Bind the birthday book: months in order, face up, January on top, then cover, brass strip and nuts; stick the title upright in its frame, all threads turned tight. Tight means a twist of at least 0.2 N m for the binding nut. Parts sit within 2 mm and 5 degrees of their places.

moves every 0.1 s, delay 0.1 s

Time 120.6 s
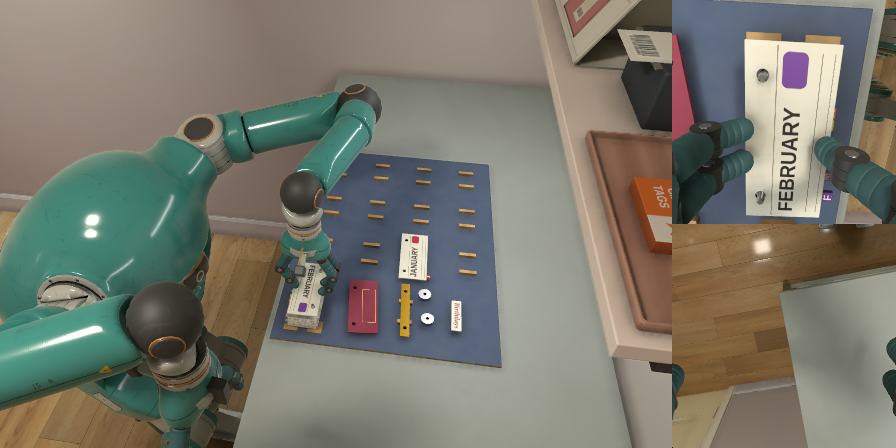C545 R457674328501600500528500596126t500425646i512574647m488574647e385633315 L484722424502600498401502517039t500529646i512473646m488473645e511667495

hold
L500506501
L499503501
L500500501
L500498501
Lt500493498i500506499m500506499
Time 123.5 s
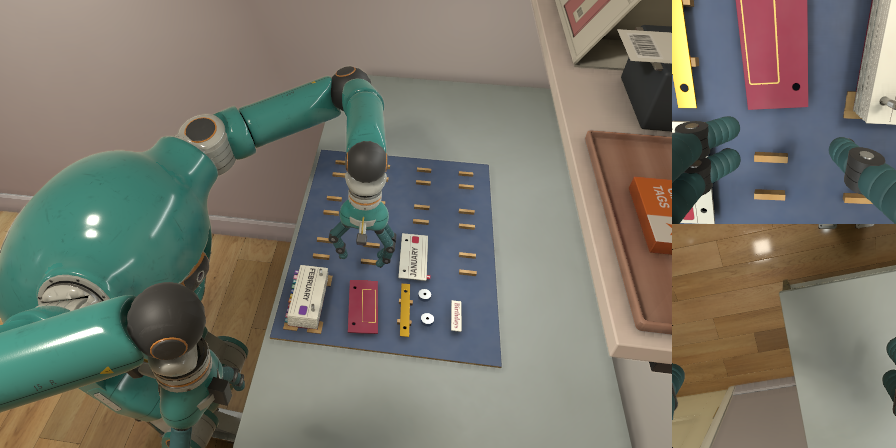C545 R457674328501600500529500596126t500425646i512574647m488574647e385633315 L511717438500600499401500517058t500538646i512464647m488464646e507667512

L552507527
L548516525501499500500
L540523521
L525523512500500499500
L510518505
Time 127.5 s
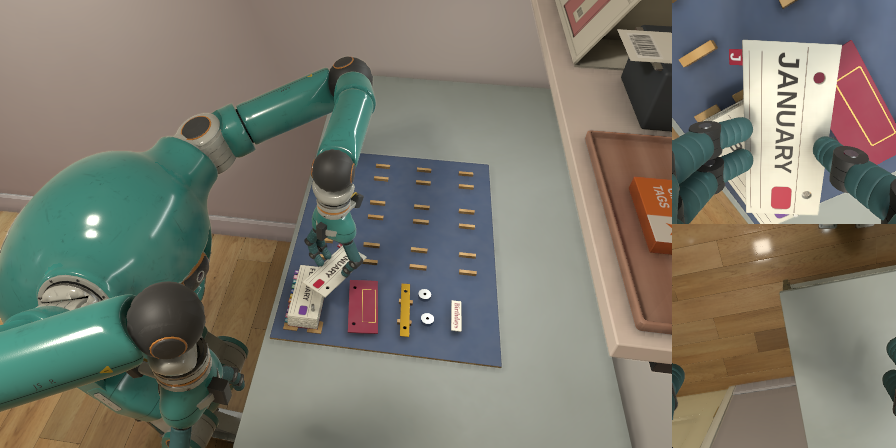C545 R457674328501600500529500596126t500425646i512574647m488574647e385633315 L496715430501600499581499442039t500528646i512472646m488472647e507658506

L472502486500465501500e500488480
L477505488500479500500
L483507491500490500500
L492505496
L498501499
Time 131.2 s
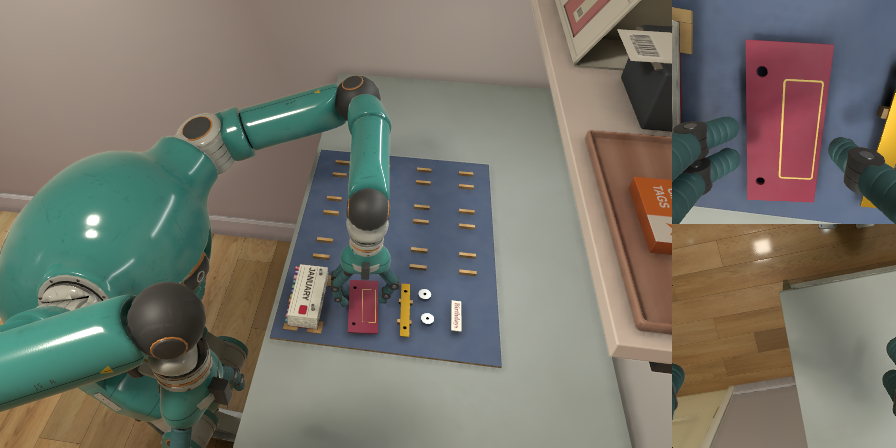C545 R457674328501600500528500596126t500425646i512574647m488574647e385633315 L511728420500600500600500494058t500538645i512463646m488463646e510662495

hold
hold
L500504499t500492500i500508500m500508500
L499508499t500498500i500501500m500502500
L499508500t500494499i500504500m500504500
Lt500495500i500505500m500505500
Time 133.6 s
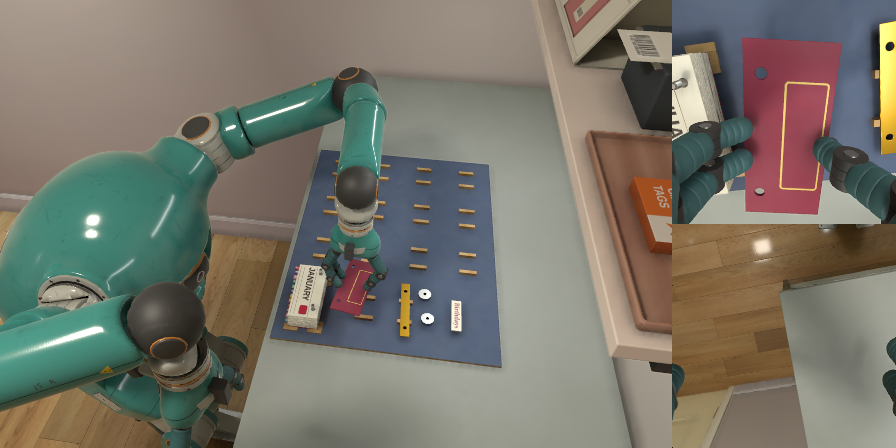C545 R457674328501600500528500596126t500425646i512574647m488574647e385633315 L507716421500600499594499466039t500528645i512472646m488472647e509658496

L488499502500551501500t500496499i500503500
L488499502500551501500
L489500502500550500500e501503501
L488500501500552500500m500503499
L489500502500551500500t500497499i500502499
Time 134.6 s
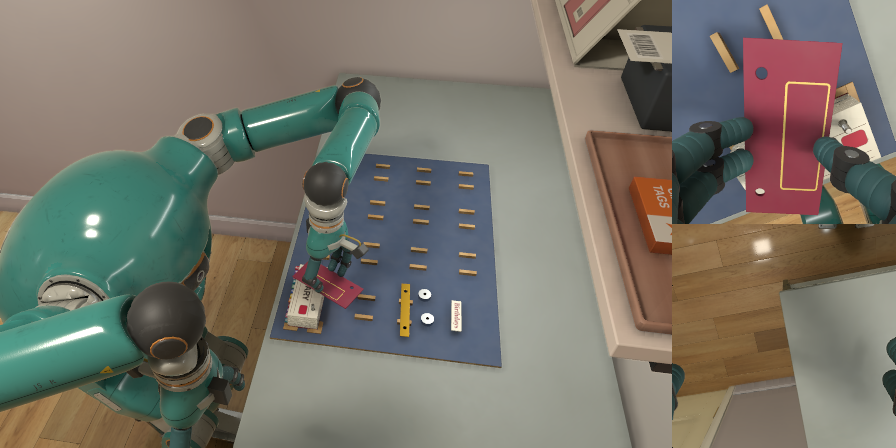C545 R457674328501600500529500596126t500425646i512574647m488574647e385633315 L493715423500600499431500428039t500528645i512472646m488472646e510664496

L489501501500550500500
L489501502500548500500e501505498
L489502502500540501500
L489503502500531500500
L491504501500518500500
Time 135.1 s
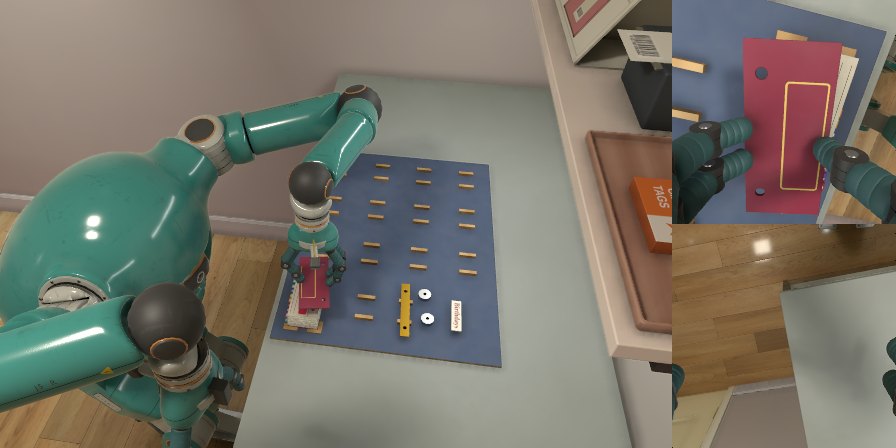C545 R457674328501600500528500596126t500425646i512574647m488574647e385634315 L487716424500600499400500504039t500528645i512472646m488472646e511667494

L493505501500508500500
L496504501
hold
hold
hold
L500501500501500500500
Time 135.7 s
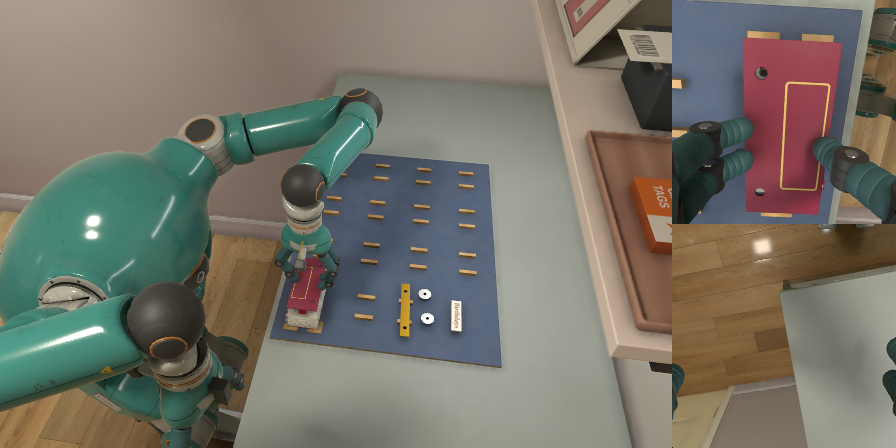C545 R457674328501600500528500596126t500425646i512574647m488574647e385633315 L484718424500600499401500517039t500528645i512472646m488472646e512669494

L500503500
L500504500
L500504500
L500505500
L500506500
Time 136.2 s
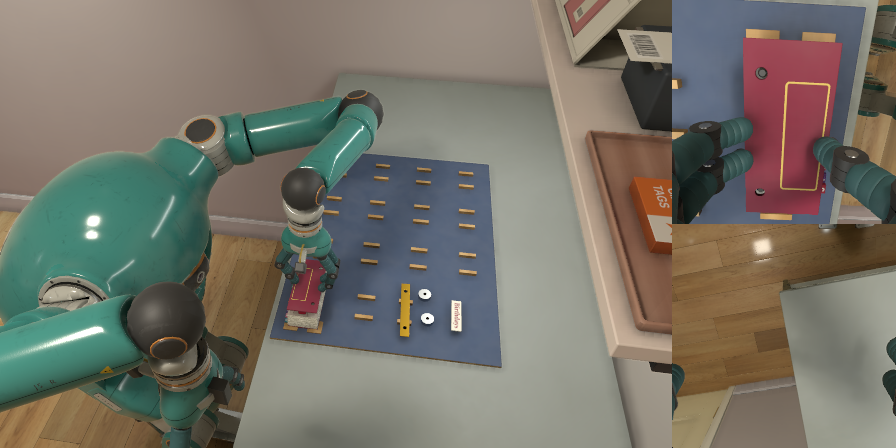C545 R457674328501600500528500596126t500425646i512574647m488574647e385634315 L484719424500600500401500517039t500528645i512472646m488472646e512670493

hold
hold
hold
L500501500
hold
L500503500
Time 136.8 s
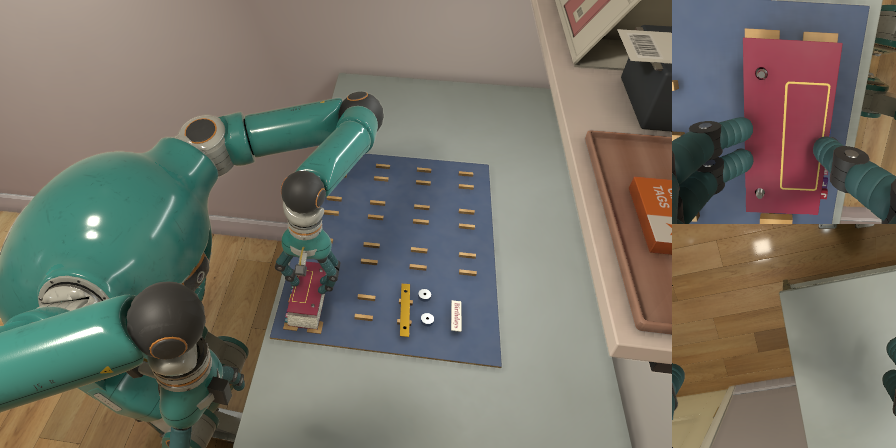C545 R457674328501600500528500596126t500425646i512574647m488574647e385634315 L484721424500600500401500517039t500528645i512472646m488472646e512671493

L500505500
L500505500
L500503500
hold
hold
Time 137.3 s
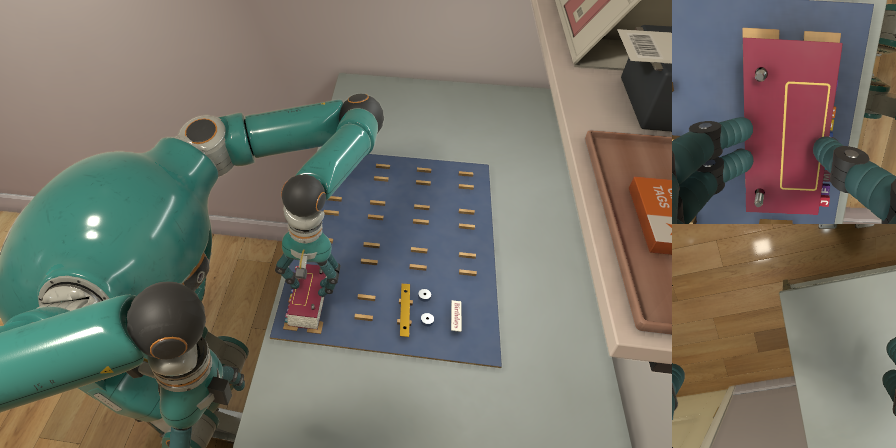C545 R457674328501600500528500596126t500425646i512574647m488574647e385634315 L484723424500600500401500517039t500528645i512472646m488472646e512672493

hold
Li500503500
L500498500t500500499i500499500m500500499
L500493500t500504500i500496500m500496500
L500488500t500506500i500495500m500495500
L500488500
L500491500
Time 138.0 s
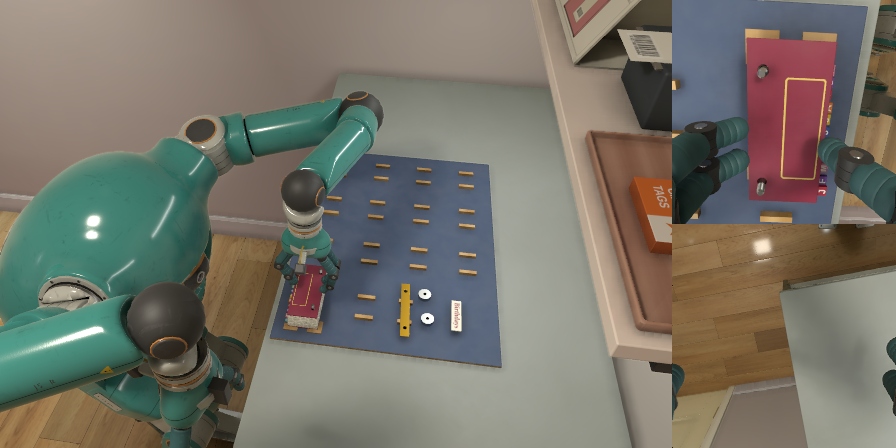C545 R457674328501600500528500596126t500425646i512574647m488574647e385634315 L484719424500600500401500517046t500532645i512469646m488469646e512670493

L500495500
hold
hold
hold
L507499499t500492500i500508500m500508500
L516497498t500488500i500511500m500511500
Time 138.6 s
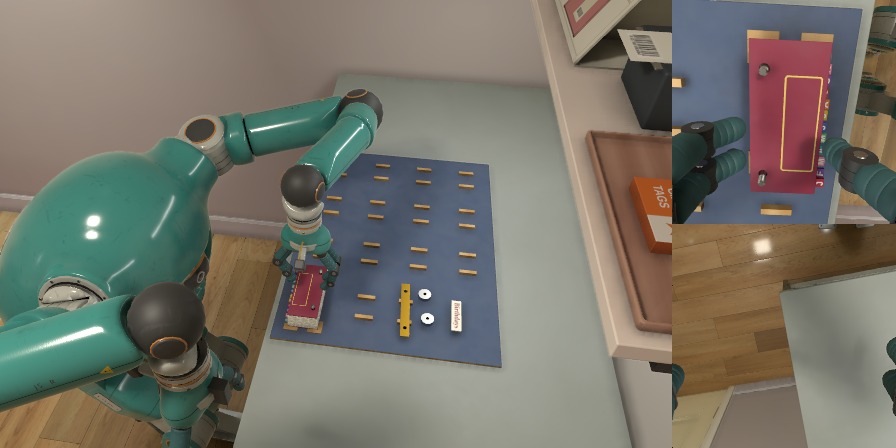C545 R457674328501600500528500596126t500425646i512574647m488574647e385634315 L484717424500600500401500517049t500534645i512467646m488468646e512669493

L530497497t500488500i500511500m500511500e499498506
L543498495500499500500t500495500i500504500m500504500
L552500493500498500500t500497499i500503500m500503500
L556502493t500497500i500502500m500502500
L557504493499499499500t500496500i500504500m500504500
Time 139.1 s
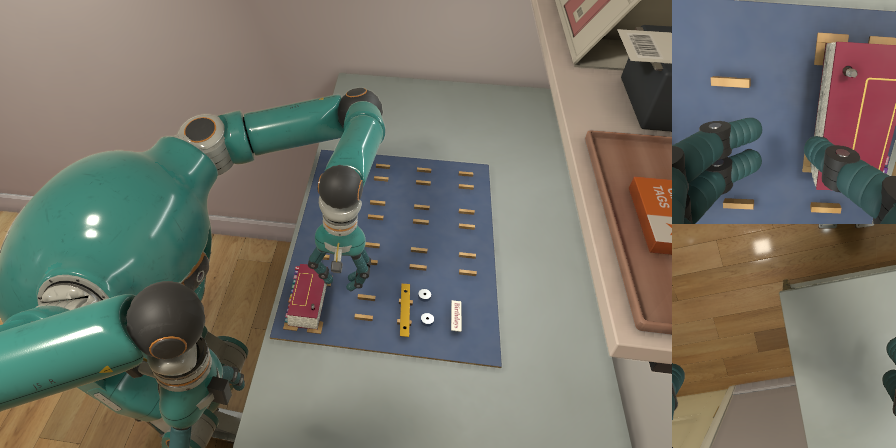C545 R457674328501600500529500596126t500425646i512574647m488574647e385633315 L503716422500600500401500515027t500522645i512478646m488478646e512670495

L555508493499499499500i500504500m500504500
L549517494500499499500i500502500m500502500
L539524495500499499500i500502500m500502500
L524524496t500498500
L510517498t500500501
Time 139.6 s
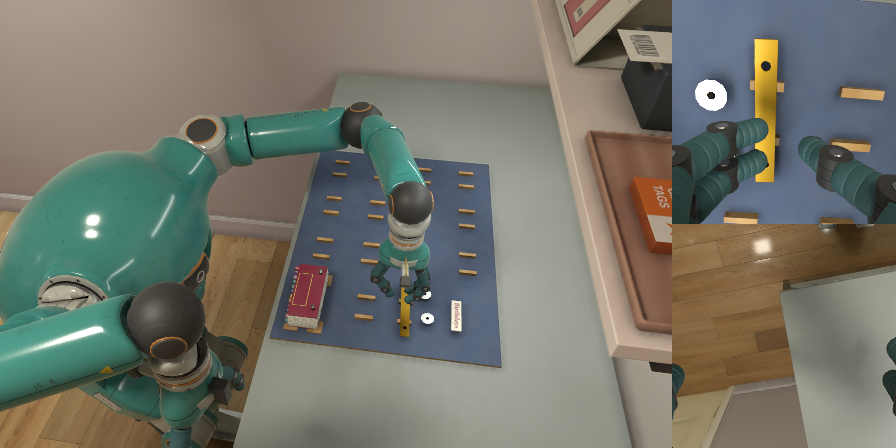C545 R457674328501600500529500596126t500425646i512574647m488574647e385633315 L530724418500600500401500513019t500518645i512482646m488482646e513676490

L502509499t500497500i500502500m500502500
L499503500t500501500i500501500m500500501
hold
Li500499500
Lt500496500i500503500m500505499
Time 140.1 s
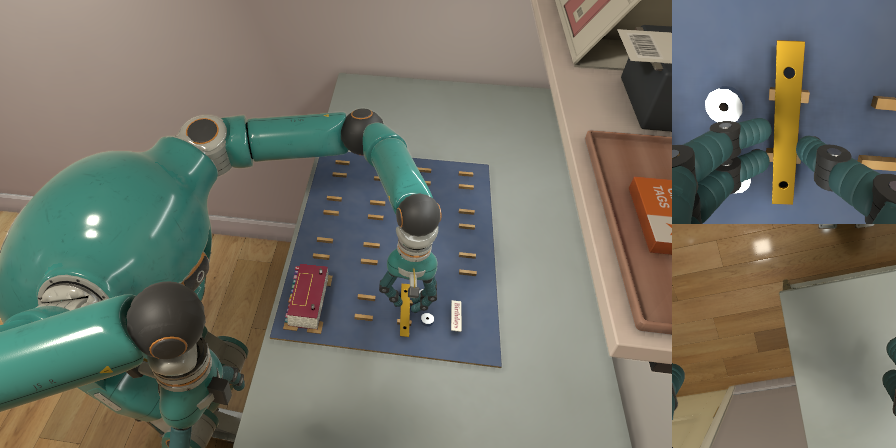C545 R457674328501600500528500596126t500425646i512574647m488574647e385633315 L533728417501600500401501513016t500517645i512484646m488483647e513678489

L500504499i500504500m500506499
L500507499500499500500t500495500m500506499
L500507499t500495500i500504500m500505500
L500504500t500495500i500504500m500504500
L500502500t500495500i500504500m500504500
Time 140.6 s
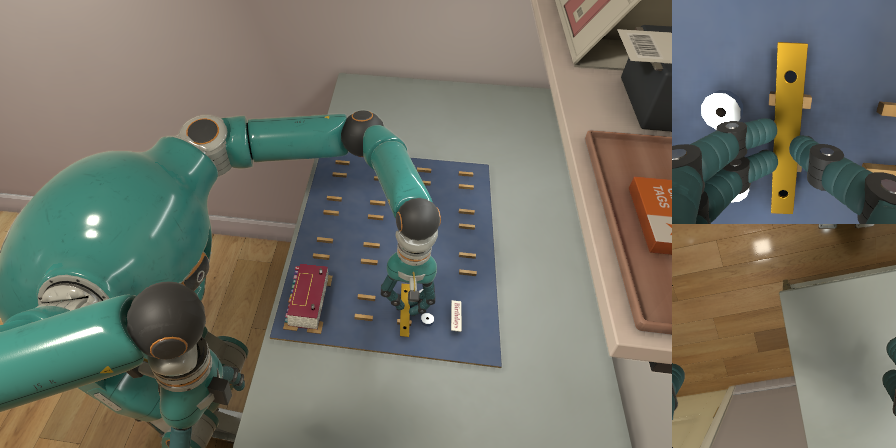C545 R457674328501600500528500596126t500425646i512574647m488574647e385633315 L533731417501600499401501512006t500512645i512488646m488489646e513679489

Lt500495500i500504500m500505500
Lt500496500i500504500m500500501
Lt500500499i500505500
Lt500497498i500502499m500503498
Lt500493497i500504498m500506498
Lt500490496i500506497m500507497
L500500500
L500494500e499492501
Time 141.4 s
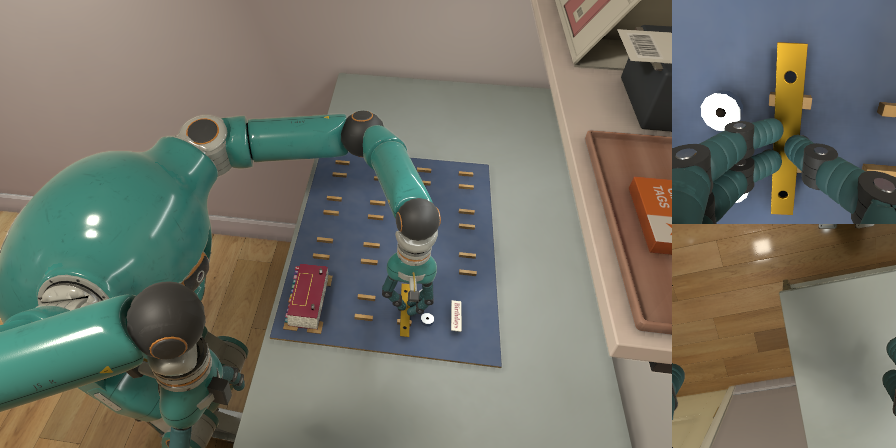C545 R457674328501600500528500596126t500425646i512574647m488574647e385633315 L533731417501600499401501512001t500509646i512491647m488491647e513679489

L497486500e499489501
L488474502
L476467503500501500500
L462470504500502500500
L451481506
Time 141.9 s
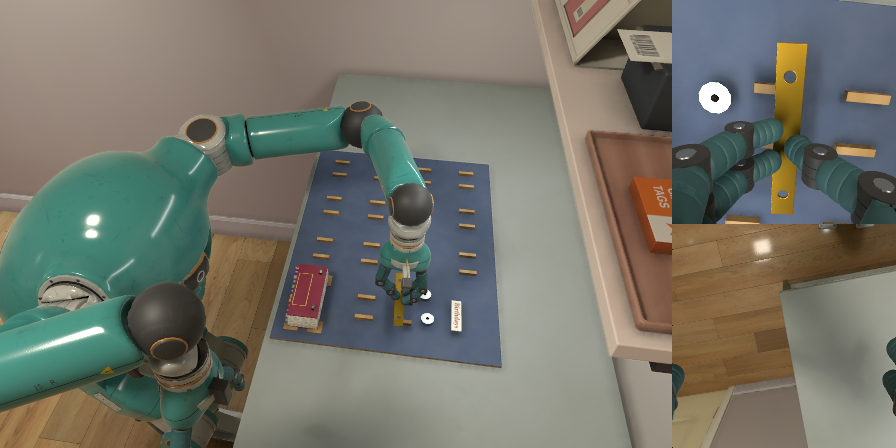C545 R457674328501600500529500596126t500425646i512574647m488574647e385633315 L529723418501600499401501512001t500509646i512491647m488491647e513673491

L446490507500502501500
L445496507
L446501507500501501500e498494503
L452503506500501500500
L467505504
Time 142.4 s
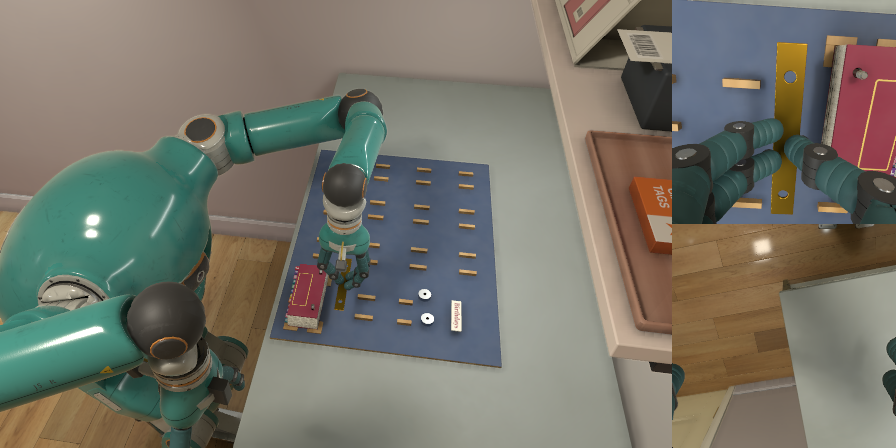C545 R457674328501600500528500596126t500425646i512574647m488574647e385633315 L502715422501600499401501516001t500509646i512491647m488491647e512669495

L480507502500501501500
L492505501
L498502500
hold
hold
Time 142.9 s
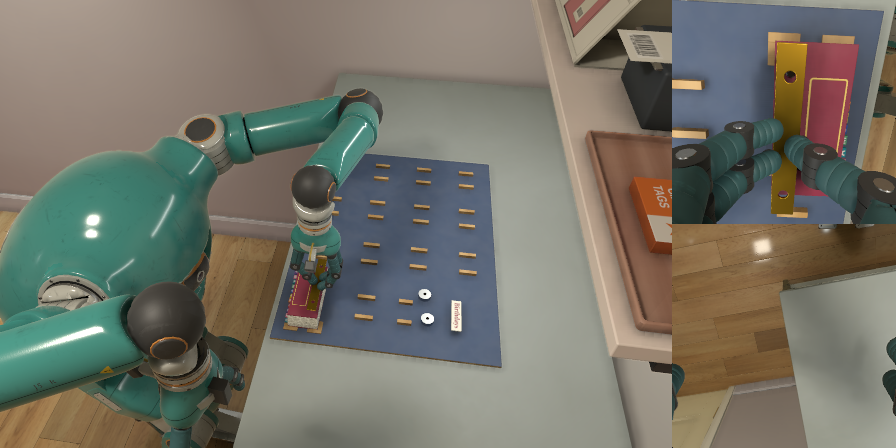C545 R457674328501600500528500596126t500425646i512574647m488574647e385633315 L489718423500600499401500517001t500509646i512491647m488491647e512669494

L500501500501500500500
L499503499501500499500
L499504499
L500504500500500499500
L500505500
L500505500
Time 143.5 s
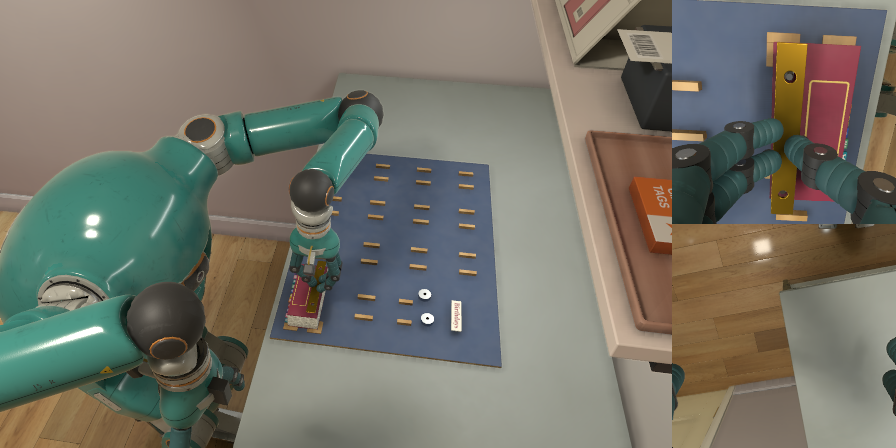C545 R457674328501600500528500596126t500425646i512574647m488574647e385633315 L488719423501600500401501517001t500509646i512491647m488491647e512670494

L500504500
hold
hold
hold
L500501500
L500503500
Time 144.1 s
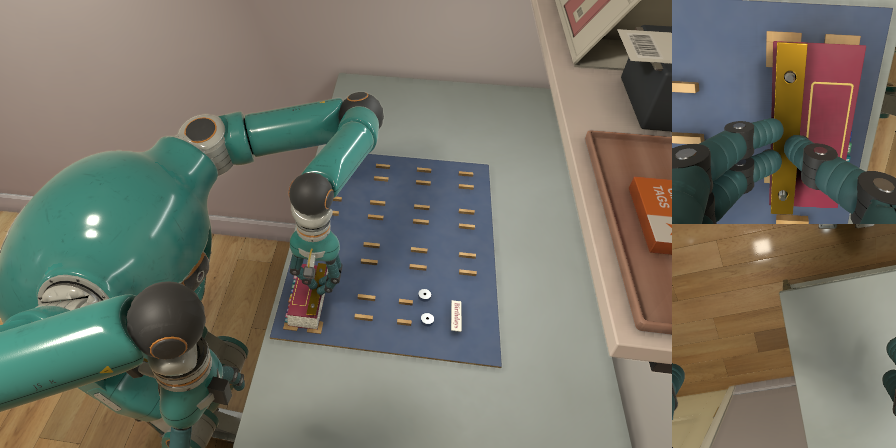C545 R457674328501600500528500596126t500425646i512574647m488574647e385633315 L488721423502600500401502517001t500509646i512491647m488491647e512671494

L500504500
L500503500
hold
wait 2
Lt500493496i500504497m500505497
L501498500t500503499i500496499m500496499
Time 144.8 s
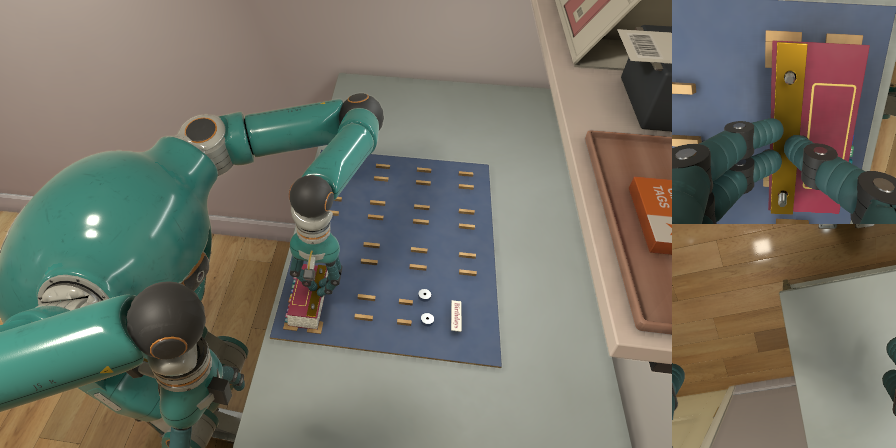C545 R457674328501600500528500596126t500425646i512574647m488574647e385633315 L488722423502600500401502517001t500509646i512491647m488491647e512672494

L505492499t500514500i500486500m500486500
L511487498500498500500t500518500i500484500m500485500
L522488495500488500500m500486500
L534490492500477500500i500493500
L540494491500464500500m500496500
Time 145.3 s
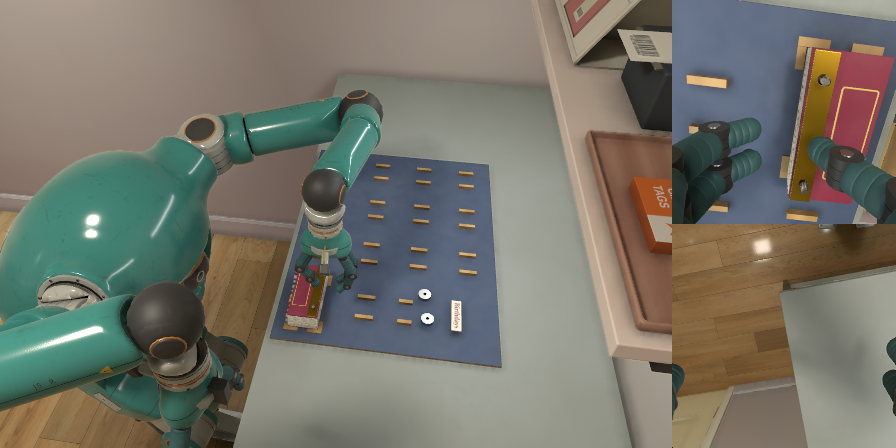C545 R457674328501600500529500596126t500425646i512574647m488574647e385633315 L496717422502600500400502505032t500526645i512476646m488476646e512670494

L540498491500455499500e499493496
L540500491500451499500
L541500491499449499500
L541500491499449499500
L541503491499449499500
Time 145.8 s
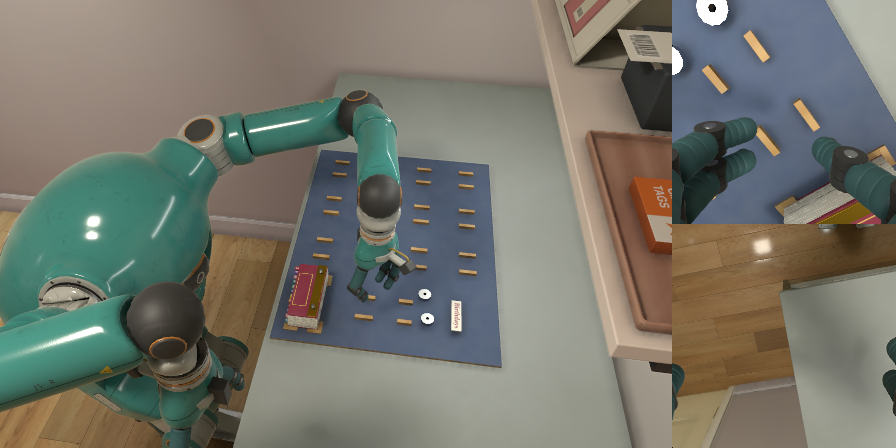C545 R457674328501600500528500596126t500425646i512574647m488574647e385634315 L518716416501600501432501426036t500527645i512475646m488474646e512668490

L539506491499450500500
L538509492499451500500
L536516493499453499500
L531522493500459499500
L520522495500473500500
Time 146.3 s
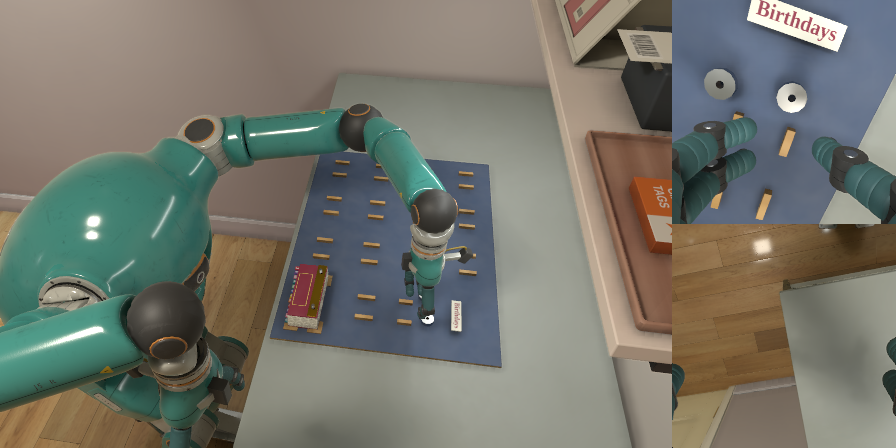C545 R457674328501600500528500596126t500425646i512574647m488574647e385634315 L539722411500600500517500401036t500527645i512475646m488474646e512670482

L509518498499487499500
L503511500499496499500
hold
hold
hold
L500505500500500500500t500496500i500504500m500504500
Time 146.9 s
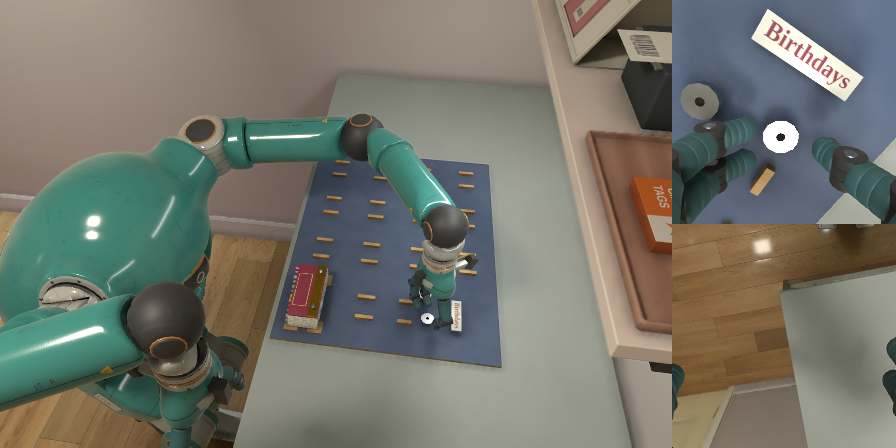C545 R457674328501600500528500596126t500425646i512574647m488574647e385634315 L543729410500600499535499406036t500527645i512475646m488474646e513674479

L500511500500499500500
L499511500t500496500i500504500m500504500
L499506499t500496500i500504500m500505500
L500503500t500496500i500504500
Lt500496500i500504500m500504500
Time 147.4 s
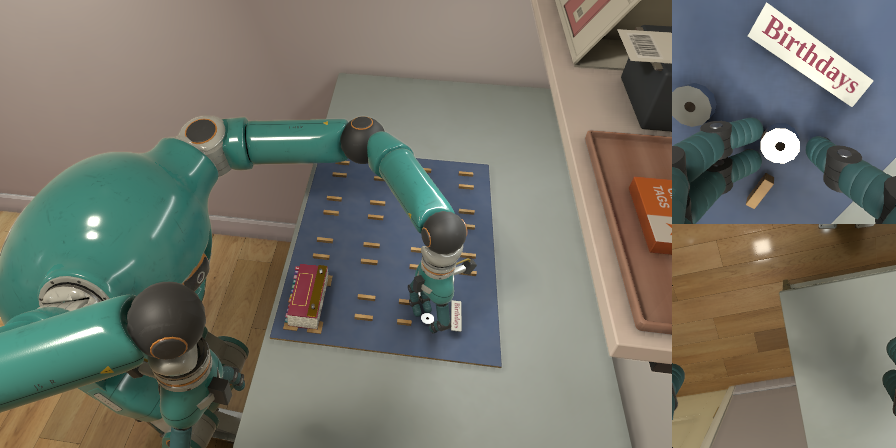C545 R457674328501600500528500596126t500425646i512574647m488574647e385634315 L543732410501600499536499407027t500522645i512479646m488479646e513676479

Lt500496500i500504500m500504500
Lt500496500i500504500m500504500
Lt500501500i500501500m500505500
L500499500t500497499i500502499m500502499
L500492500t500490496i500507497m500506497
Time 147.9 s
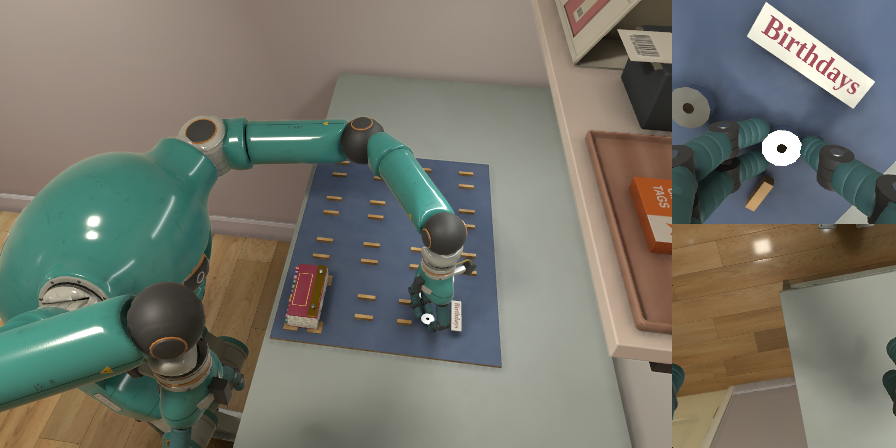C545 R457674328501600500528500596126t500425646i512574647m488574647e385634315 L543733410501600499536499407019t500519646i512483647m488483647e513676479

L498483500500499500500t500484493i500511496m500509496
L491473500500493500500t500484493m500511496
L483466500500485500500t500485494i500511496e498478505
L472470501500471500500t500486495
L464479501500459500500
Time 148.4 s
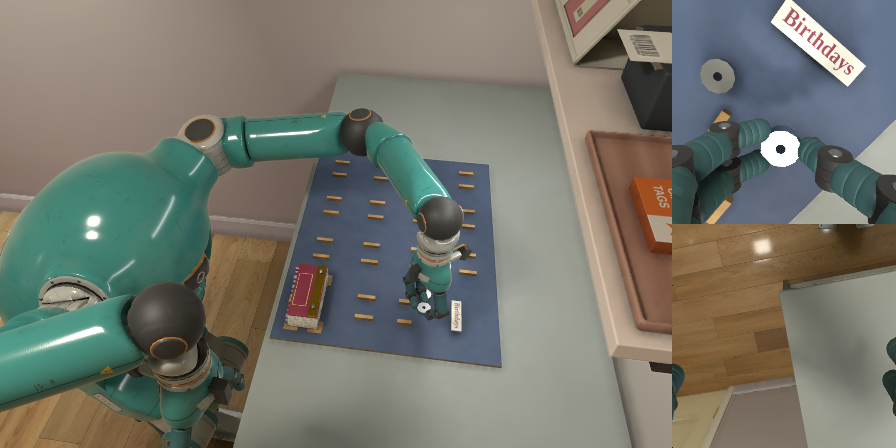C545 R457674328501600500528500596126t500425646i512574647m488574647e385633315 L539722410501600499546499411016t500517644i512484646m488484646e512670481

L459488501501453501500
L458493501501453501500
L457497501500452500500
L455499501500450500500
L455500501500449501500e496486503
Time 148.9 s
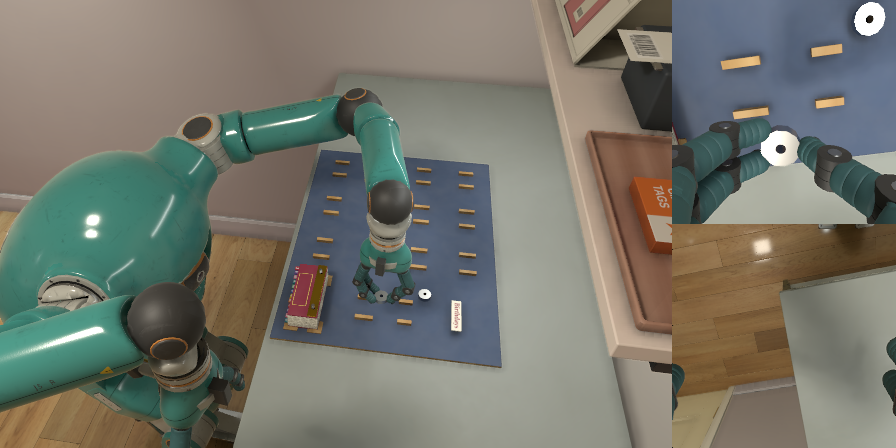C545 R457674328501600500529500596126t500425646i512574647m488574647e385633315 L517715411501600499597499474016t500517645i512484646m488484646e511663486

L455500501500450501500
L456501501500453501500
L458503501500457501500
L467505501500470501500
L478507500500485500500
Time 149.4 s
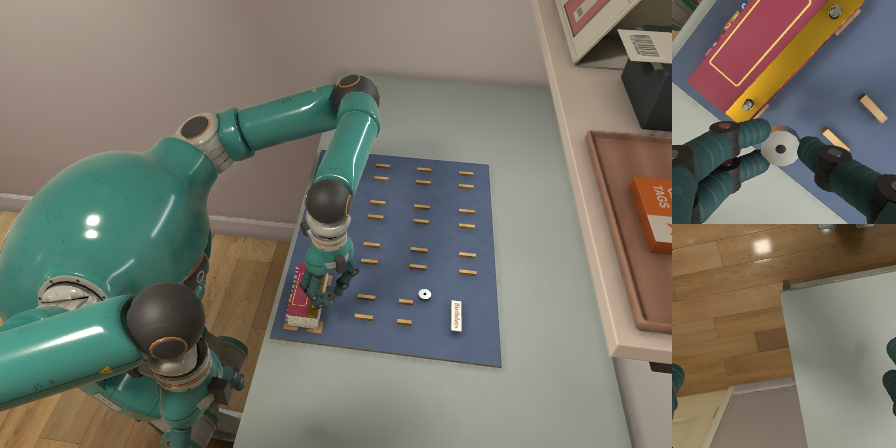C545 R457674328501600500528500596126t500425646i512574647m488574647e385633315 L493716413500600500581500558016t500517645i512484646m488484646e509656486

L489505500
L497502500500499501500
hold
L501500500
hold
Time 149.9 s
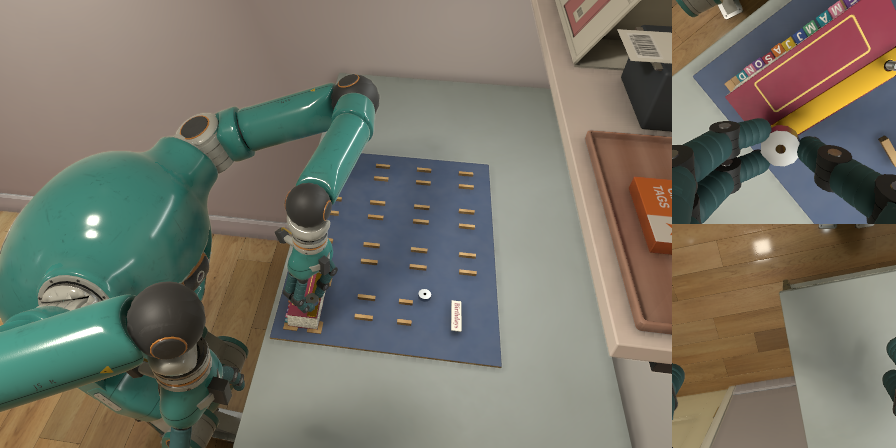C545 R457674328501600500529500596126t500425646i512574647m488574647e385633315 L487718413500600500573501569016t500517645i512484646m488484646e509656485

L500502500
L500504500
L500505500
L500505500
L500505500
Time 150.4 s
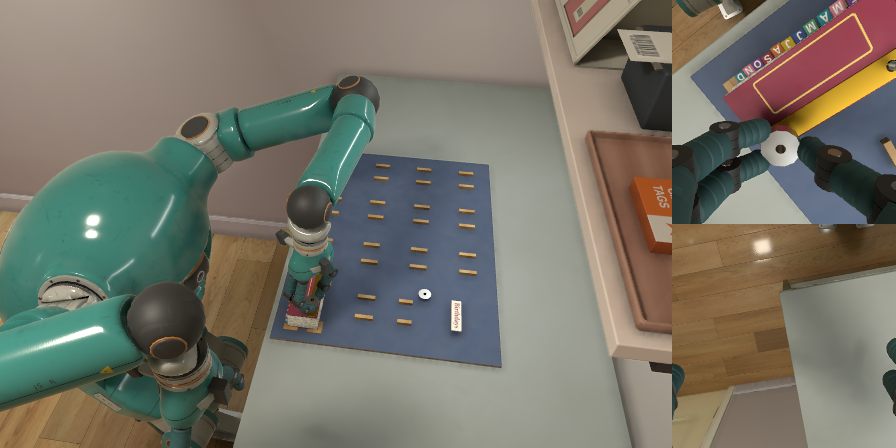C545 R457674328501600500528500596126t500425646i512574647m488574647e385633315 L487719413499600500573501569016t500517645i512484646m488484646e509656485

L500505500500501500500
L500503500500511500500
L500501500500524500500
L500500499500539500500e502505500
L501500499500551500500
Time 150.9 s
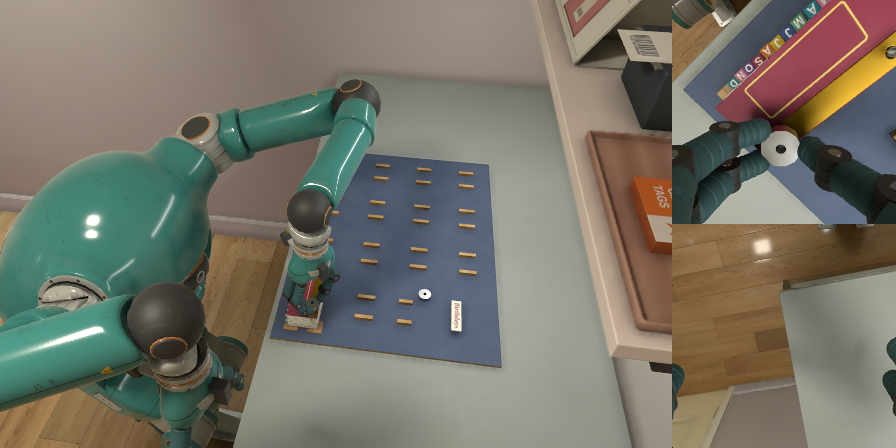C545 R457674328501600500528500596126t500425646i512574647m488574647e385633315 L487721413499600500584501555016t500517645i512484646m488484646e509658484

L501500499500557500500
L500500499500559500500
L500500499500559499500e502507499
L500500499500559499500
L499500499500559500500
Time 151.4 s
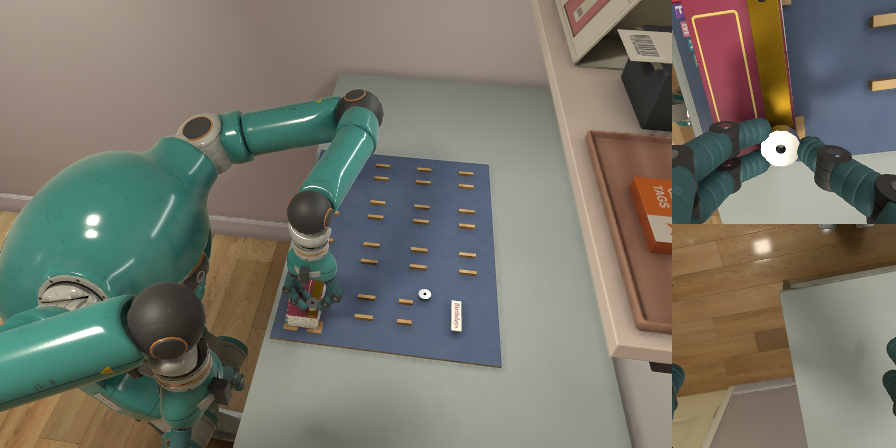C545 R457674328501600500529500596126t500425646i512574647m488574647e385633315 L487721412500600499590500456016t500517645i512484646m488484646e511663484

L499500499500560500500
L499500499500560500500e502507500
L499500500500559500500
L499500500500558500500
L499500500500559500500
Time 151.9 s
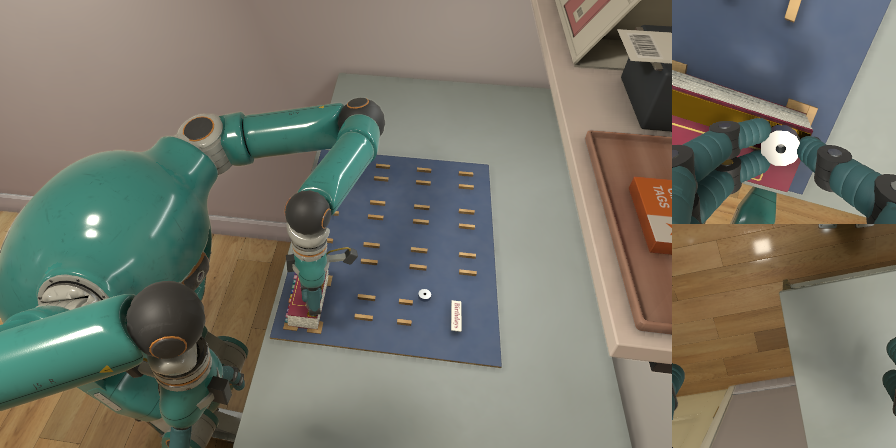C545 R457674328501600500528500596126t500425646i512574647m488574647e385633315 L486721412500600499500499400016t500517645i512484646m488484646e512668483

L499500500500560500500e501506499
L499500500500559500500
L499500501500559500500
L499500501500558500500
L499500501500559500500e501507500
